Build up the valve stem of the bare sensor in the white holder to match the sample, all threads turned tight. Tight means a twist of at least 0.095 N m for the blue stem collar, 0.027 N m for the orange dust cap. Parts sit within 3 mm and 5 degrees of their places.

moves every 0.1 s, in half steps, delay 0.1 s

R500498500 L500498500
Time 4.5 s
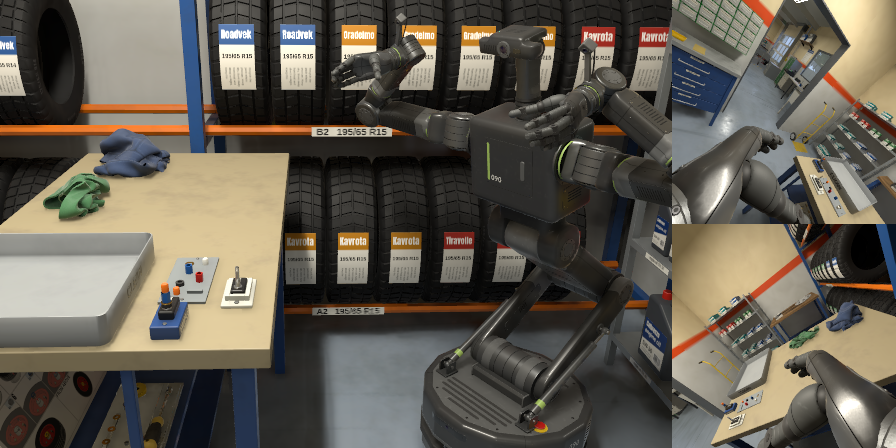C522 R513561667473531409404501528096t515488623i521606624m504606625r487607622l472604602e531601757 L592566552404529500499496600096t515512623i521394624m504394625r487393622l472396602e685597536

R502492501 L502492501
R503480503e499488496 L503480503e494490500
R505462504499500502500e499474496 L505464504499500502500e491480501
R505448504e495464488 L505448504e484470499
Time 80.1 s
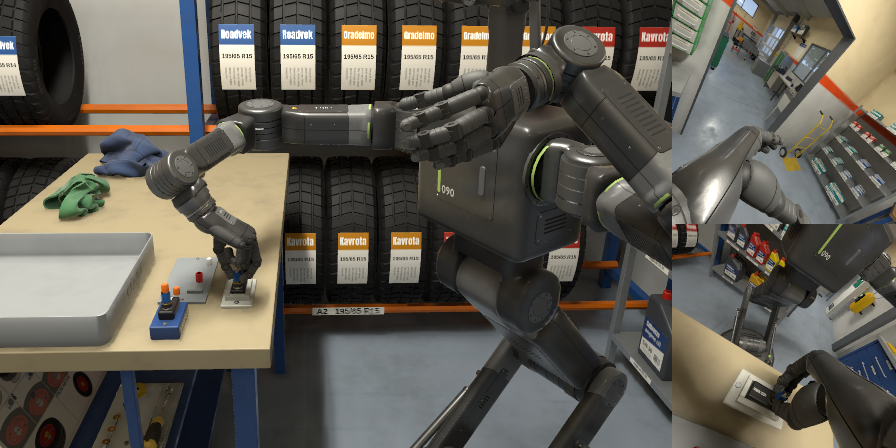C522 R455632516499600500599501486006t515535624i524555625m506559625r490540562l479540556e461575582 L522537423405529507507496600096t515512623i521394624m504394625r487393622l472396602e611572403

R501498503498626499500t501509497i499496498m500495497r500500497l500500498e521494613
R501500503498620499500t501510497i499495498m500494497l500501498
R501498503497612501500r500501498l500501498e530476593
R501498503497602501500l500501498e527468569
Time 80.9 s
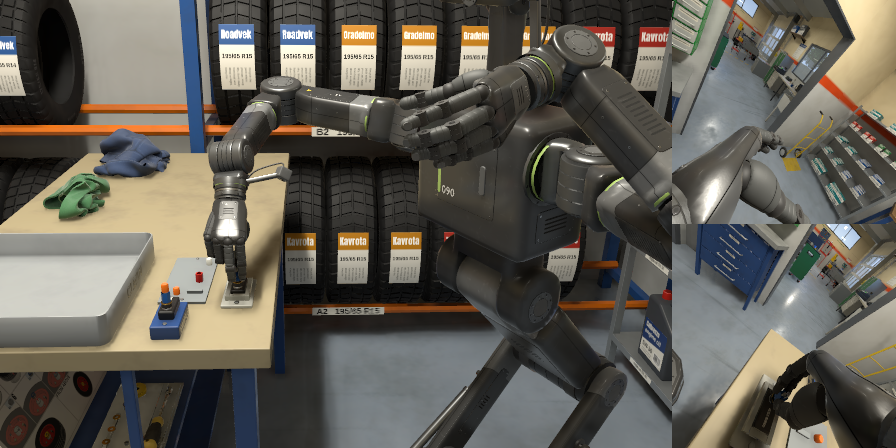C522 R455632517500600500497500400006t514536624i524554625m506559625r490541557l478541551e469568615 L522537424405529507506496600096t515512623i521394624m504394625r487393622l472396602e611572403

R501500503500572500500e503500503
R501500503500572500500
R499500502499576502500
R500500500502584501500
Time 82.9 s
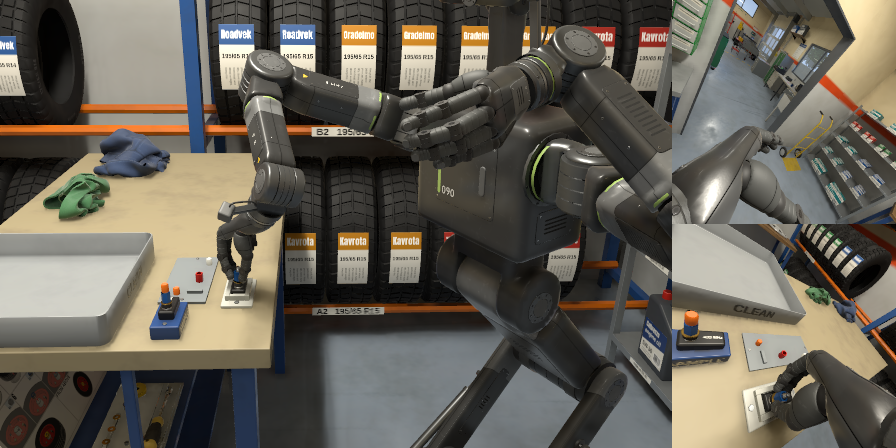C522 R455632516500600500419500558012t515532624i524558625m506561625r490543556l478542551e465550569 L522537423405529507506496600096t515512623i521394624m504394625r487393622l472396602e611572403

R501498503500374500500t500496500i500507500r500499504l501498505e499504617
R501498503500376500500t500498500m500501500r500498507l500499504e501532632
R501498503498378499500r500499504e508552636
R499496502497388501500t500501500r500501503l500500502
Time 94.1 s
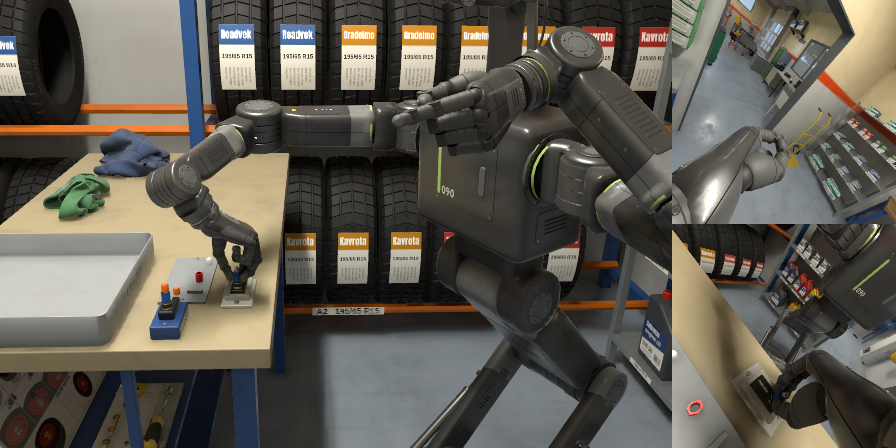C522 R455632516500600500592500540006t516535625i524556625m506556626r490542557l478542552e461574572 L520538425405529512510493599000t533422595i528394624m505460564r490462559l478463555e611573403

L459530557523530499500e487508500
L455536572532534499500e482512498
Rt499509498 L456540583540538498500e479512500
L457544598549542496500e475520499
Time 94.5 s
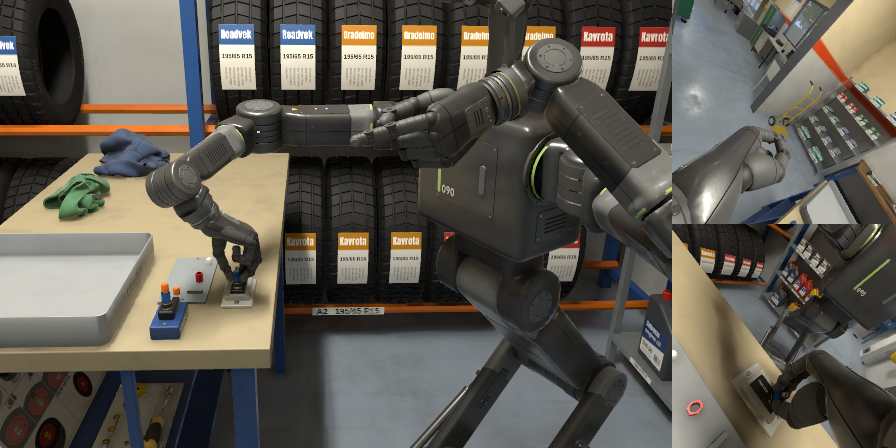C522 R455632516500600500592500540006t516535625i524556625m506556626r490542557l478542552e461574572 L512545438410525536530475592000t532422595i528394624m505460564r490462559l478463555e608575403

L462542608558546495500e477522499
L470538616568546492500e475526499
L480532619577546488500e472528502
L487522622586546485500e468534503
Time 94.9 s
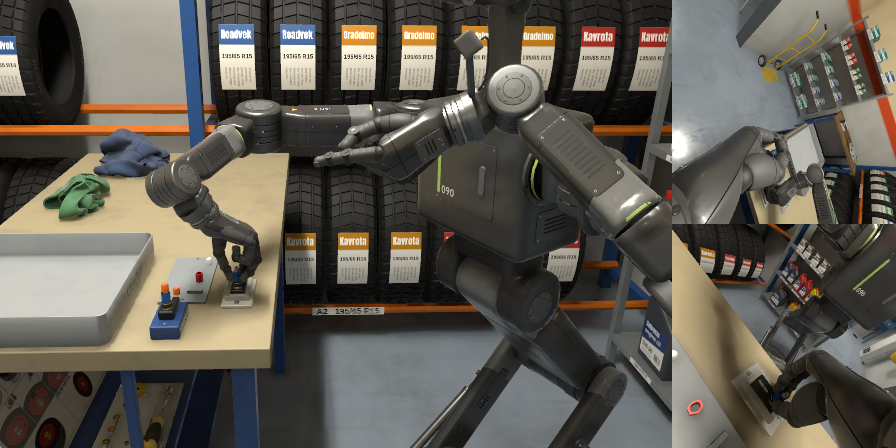C522 R454632516500600500592500540006t515535625i524556625m506556626r490542557l478542552e461574572 L505553461427506568552440561000t532422595i528394624m505460564r490462559l478463555e602579403

Rt499509497i499495499m500494498r500501499l500500499 L494510615598544480500e469536505
Rm500494497 L498498602607540472500e471538506
Rt499510496i499495498 L499486584611534465500e470540508
R501498503 L493480563617530459500e470546510
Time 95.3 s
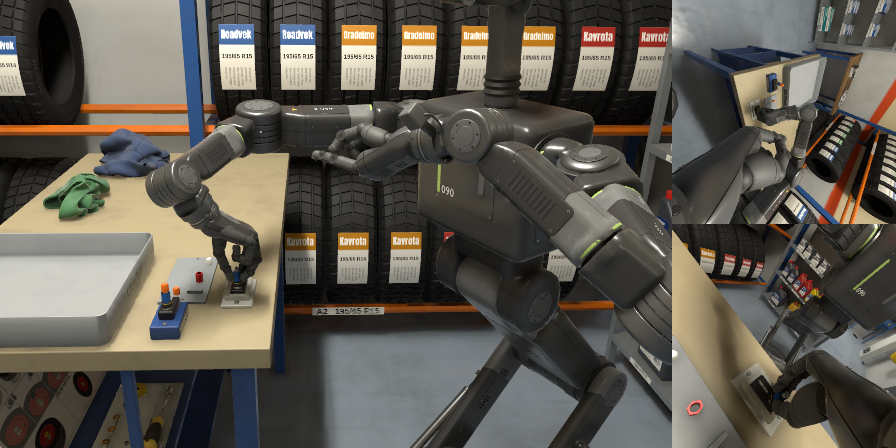C522 R454632516500600500592500540006t515535625i524555626m506556626r490543556l478542551e461574572 L504553483446463575548413492000t532422595i528394624m505460564r490462559l478463555e596585403

L485478541621526454500e469550513
Rt500511497 L472482516622520450500e470552516
L459492498622516446500e469554520
L449508482620510443500
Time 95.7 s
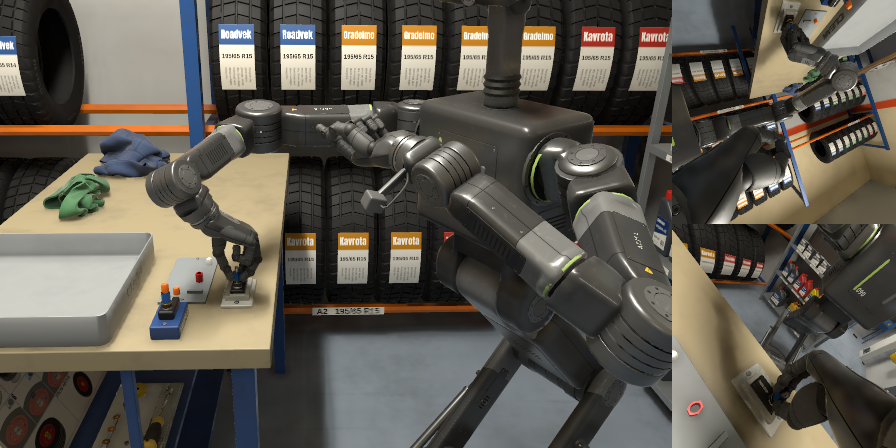C522 R455632516500600500592500540006t515535624i524555625m506556626r490543556l478542551e461574572 L499548488437432538515442420000t532422595i528394624m505460564r490462559l478463555e590594406

L442528472617504440500
Rt501512496i498495498m499493497 L437550466611500438500
L437574466605498438500
L441598469601494437500e477560533
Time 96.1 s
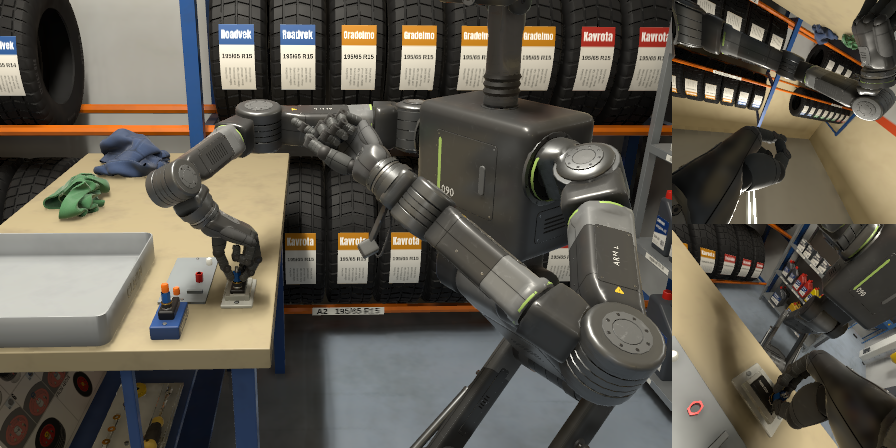C522 R454632516500600500592500540006t515535624i524555625m506557626r490543556l478542551e461574572 L486556480412454491503515401000t532422595i528394624m505460564r490462559l478463555e584605410

L449618476593490435500e482552532
L459630485585488434500e484546531
L472634496576486438500e486544531
L486638504567484439500e488542532
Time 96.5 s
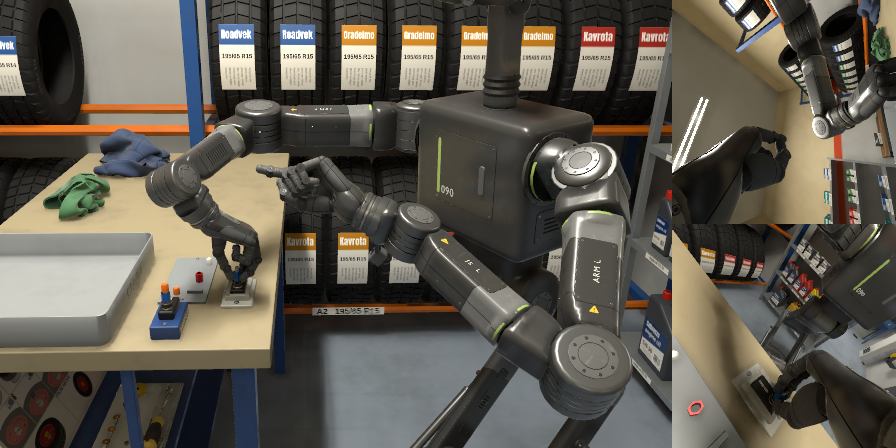C522 R454632516500600500592500540005t515536624i523556625m506556625r490543556l478542551e461574572 L475582475405510472528565429000t532422595i528394624m505460564r490462559l478463555e580616417

L500634513560484441500e491538531
L511626520553484445500e493534529
L518612522543486450500e494528525
L524596524534488456500e495524522
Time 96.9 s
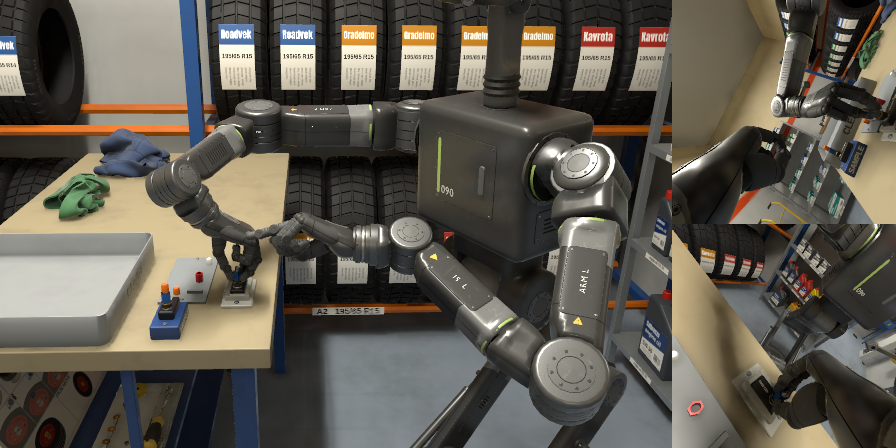C522 R454632516500600500592500540005t515536624i523556625m506556625r490543556l478542551e461574572 L476611478421557476561570463000t532422595i528394624m505460564r490462559l478463555e579624423

L526582523528488463500e496522520
L525566522522490469500e495518517
L522548517516492476500e496512513
L517532512510496482500
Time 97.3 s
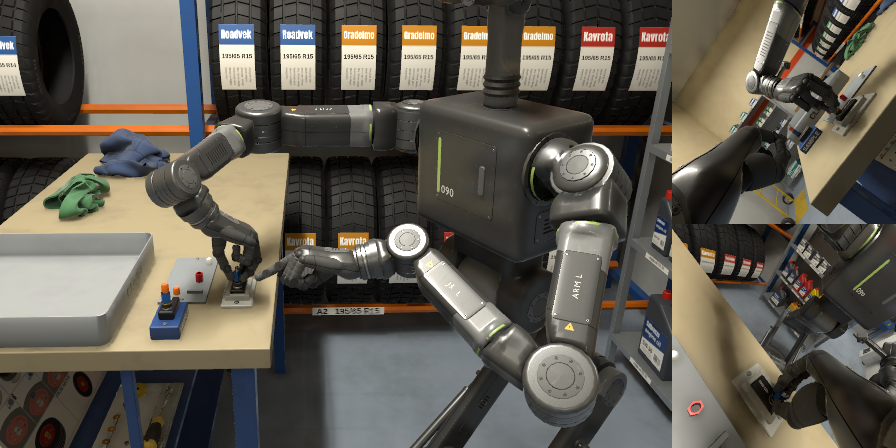C522 R454632516500600500592500540005t515536624i523556625m506556625r490543556l478542551e461574572 L481628483439578483579558480000t532422595i528394624m505460564r490462559l478463555e578629427

L510516507505498491500
hold
hold
L502498501500500500500
hold
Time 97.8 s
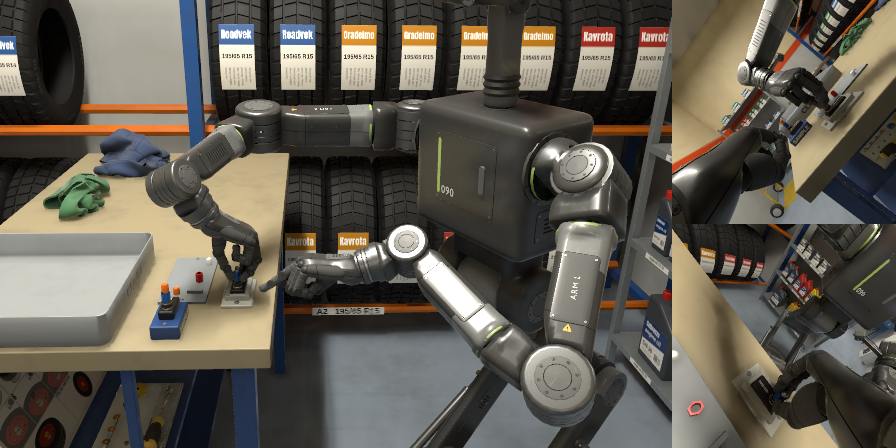C522 R454632516500600500592500540005t515536624i523556625m506556625r490543556l478542551e461574572 L483632484445582485583553483000t532422595i528394624m505460564r490462559l478463555e578630429

hold
hold
L502496501
L504494501
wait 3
R502500501500548500500
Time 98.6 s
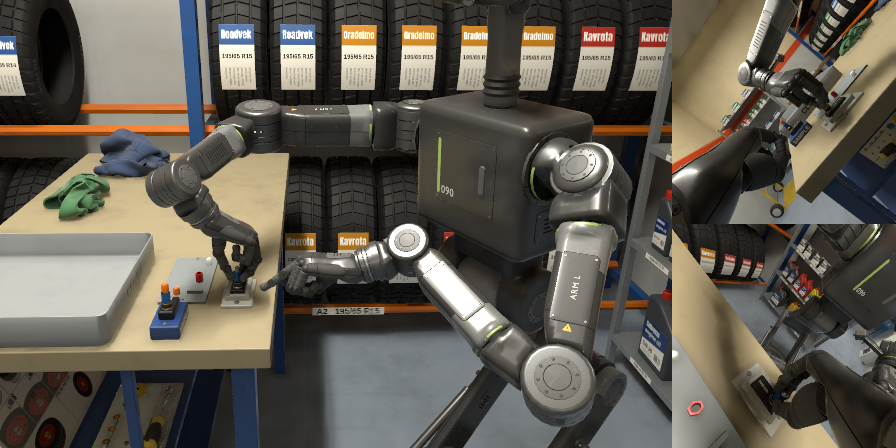C522 R454632516500600500592500540005t515536624i523556625m506556625r490543556l478542551e461574572 L483631484445582485583553483000t532422595i528394624m505460564r490462559l478463555e578630429

R501500503499596502500e498506575
R501500504498624499500
R501498504498626499500e510498616
R501498503498626499500
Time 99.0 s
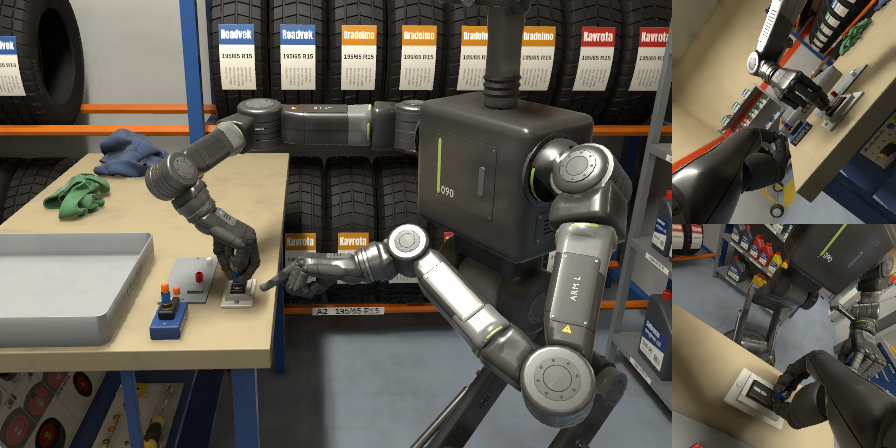C522 R454632516499600500599501488005t514536624i523555625m506556625r490543556l478542551e461575584 L483631484445582485583553483000t532422595i528394624m505460564r490462559l478463555e578630429

R501498503500624500500e525488610
R503498503498620499500
R501498503498612499500e529472582
R501498503498598499500
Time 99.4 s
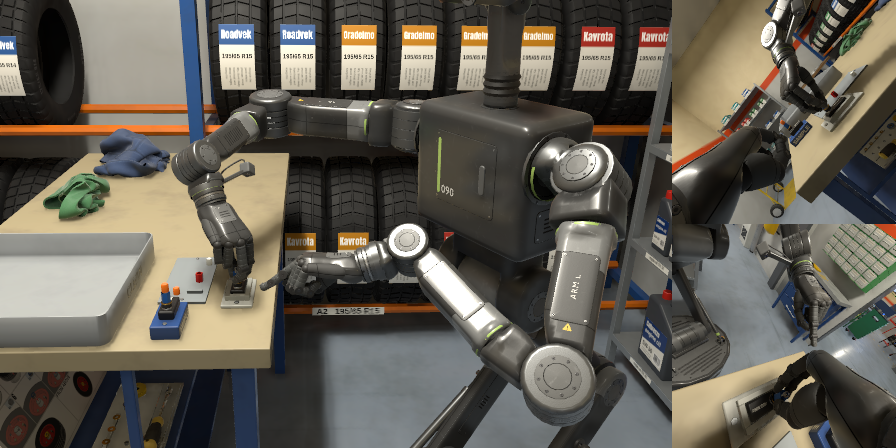C522 R455632517499600501556501417005t514536624i523556625m506557626r490543556l478542551e465573606 L483631484445582485583553483000t532422595i528394624m505460564r490462559l478463555e578630429

R504498501497586501500t503510497i499493498m500492496
R504498501497574501500e516472530
R504500501500572500500
R503500503500574500500e505496510 Le503500499
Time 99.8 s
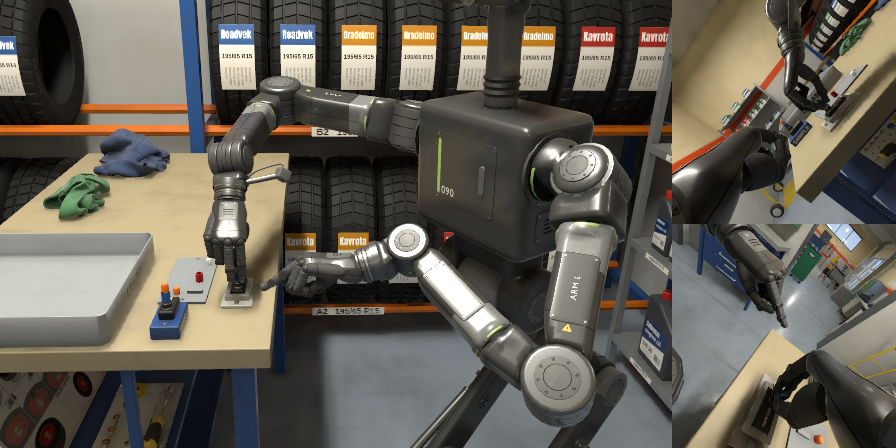C522 R455632517500600500499500400005t514536624i524555625m506556625r490543556l478542551e469568615 L483631484445582485583553483000t532422595i528394624m505460564r490462559l478463555e578630429

R504500501500572500500
R502500501500574500500
R502500501500582500500
R502498501499590502500
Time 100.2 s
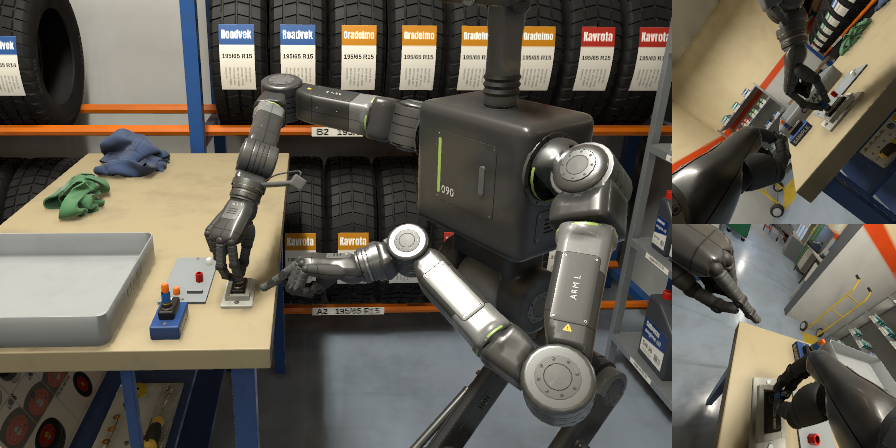C522 R455632517500600500451500413005t515536624i524556626m506556625r490543556l478542551e469567615 L483631484445582485583553483000t532422595i528394624m505460564r490462559l478463555e578630429

R502498501499598502500
R502500501502608501500e468498406
R503500499500620500500i498492497
R500500500502624501500e475500377
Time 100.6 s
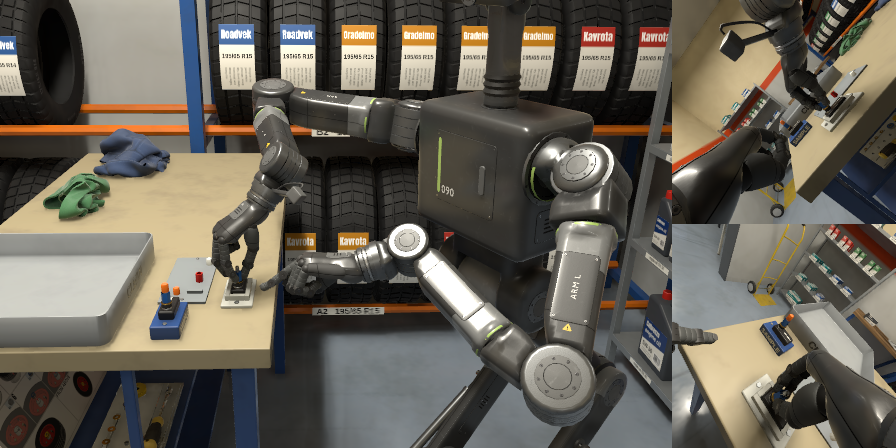C522 R455632517500600499407500463004t515536624i524556626m506555625r490543556l478542551e464568603 L483631484445582485583553483000t532422595i528394624m505460564r490462559l478463555e578630429

R502500501502626501500e485496380
R502500501502626501500m500495498e497464382
R502500501502626501500e510434388
R502498501502626501500e519428399 Le498500499
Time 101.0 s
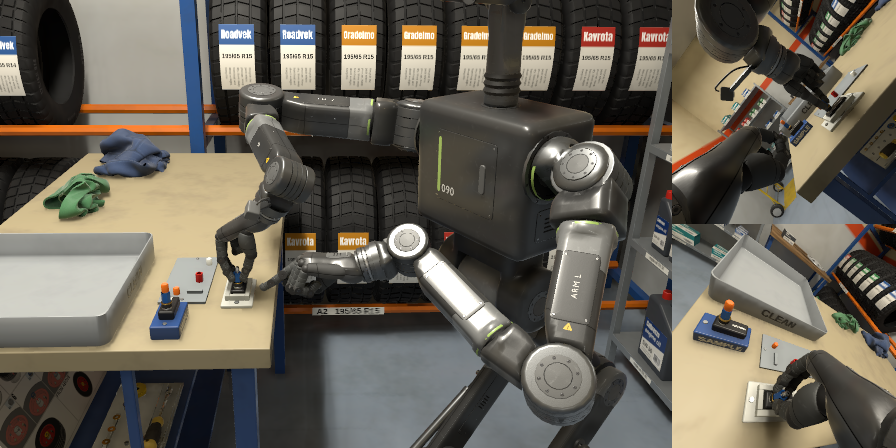C522 R455633516500600499412500547004t515536624i524555625m506555625r490543556l478542551e461566579 L483631484445582485583553483000t532422595i528394624m505460564r490462559l478463555e578630429

R500498500500612500500t501508498i498495498m500496499e522446423
R499498502500562500500t500502499i499499499m500499499
R501498503500504500500t500499500i500501500m500500499
R501498503500442500500t501499500i500501500m500501499e501480523
